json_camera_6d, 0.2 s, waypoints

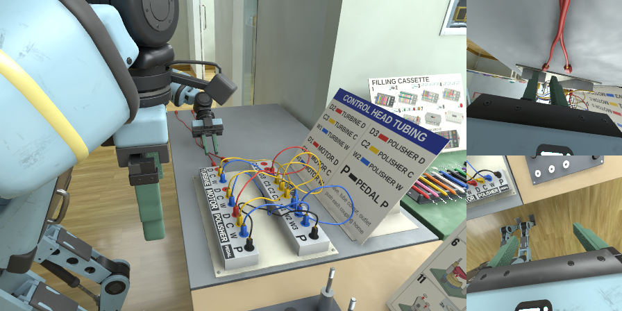R -96 49 364, -1 88 47, 22 46 -86, 110. L -78 -16 1060, 19 88 -43, 97 -10 22, 23. Base. Camera 525, 1 -88 -47
{"right": {"position": [-0.096, 0.049, 0.364], "rotation": [0.976, -0.097, 0.195, 0.218, 0.459, -0.861], "gripper": 0.110}, "left": {"position": [-0.078, -0.016, 1.060], "rotation": [-0.148, 0.463, 0.874, 0.970, -0.103, 0.219], "gripper": 0.023}, "base": [0.000, 0.000, 0.000]}

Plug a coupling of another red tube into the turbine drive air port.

{"right": {"position": [-0.096, 0.049, 0.364], "rotation": [0.976, -0.097, 0.195, 0.218, 0.459, -0.861], "gripper": 0.110}, "left": {"position": [-0.070, 0.010, 1.046], "rotation": [-0.157, 0.462, 0.873, 0.968, -0.103, 0.228], "gripper": 0.023}, "base": [0.000, 0.000, 0.000]}
